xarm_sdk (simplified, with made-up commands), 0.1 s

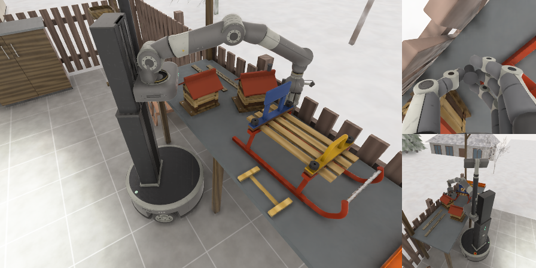R 797 26 106, 1 0 -100, -28 -96 -1, 17, tips 0 -20 175, 30 10 176, 0 21 179, -30 12 176. Base. Camera 282 -1000 867, 0 72 -69, 100 -2 -2
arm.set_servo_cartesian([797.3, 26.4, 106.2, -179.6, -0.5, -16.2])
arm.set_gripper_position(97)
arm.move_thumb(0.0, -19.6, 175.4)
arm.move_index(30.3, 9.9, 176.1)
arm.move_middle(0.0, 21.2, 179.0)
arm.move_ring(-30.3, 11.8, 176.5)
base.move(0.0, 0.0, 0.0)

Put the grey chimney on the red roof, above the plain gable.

arm.set_servo_cartesian([770.6, 37.9, 148.6, -179.8, 0.0, -14.5])
arm.set_gripper_position(14)
arm.move_thumb(0.0, -15.1, 173.9)
arm.move_index(30.3, 11.5, 176.6)
arm.move_middle(0.0, 9.2, 175.0)
arm.move_ring(-30.3, 12.1, 176.1)
base.move(-0.2, 0.0, 0.0)
